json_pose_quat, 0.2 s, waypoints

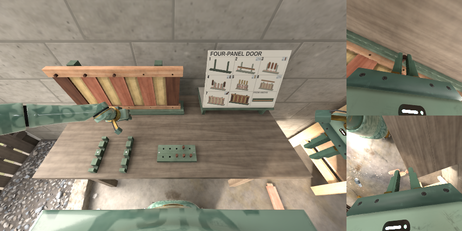R 286 -438 248, 0 0 -100, 98 -19 0, 24. L 561 262 54, 49 -17 -85, -7 97 -23, 11. Base. Head 0 51. Camera 142 0 606, 62 0 -78, 0 -100 0
{"right": {"position": [0.286, -0.438, 0.248], "rotation": [0.001, -0.770, -0.637, -0.002], "gripper": 0.024}, "left": {"position": [0.561, 0.262, 0.054], "rotation": [0.249, -0.062, 0.961, -0.103], "gripper": 0.011}, "base": [0.000, 0.000, 0.000], "head": [-0.001, 0.898]}

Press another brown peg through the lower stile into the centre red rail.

{"left": {"position": [0.586, 0.280, 0.051], "rotation": [0.293, -0.034, 0.951, -0.092], "gripper": 0.000}, "base": [0.000, 0.000, -0.001], "head": [-0.004, 0.896]}
